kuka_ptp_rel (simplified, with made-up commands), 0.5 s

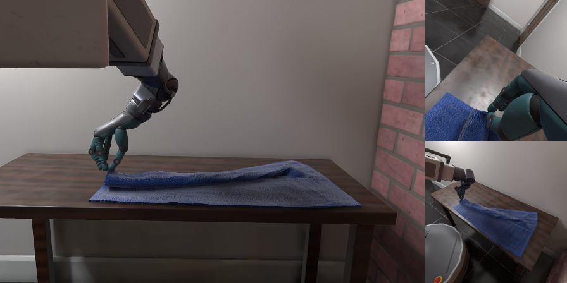R joints -36 59 38 37 -76 -113, 304 314 58, -8 -6 -99, -72 69 1, 6, tips 17 44 120, 21 57 121, 4 73 123, -13 73 120, -27 75 108. Torso joints 499. Camera -34 -447 310, 64 74 -23, 76 -65 3

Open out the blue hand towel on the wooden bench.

PTP_REL {A1 -0.65, A2 2.88, A3 6.9, A4 2.42, A5 0.49, A6 2.22}
GRIP(0.0)
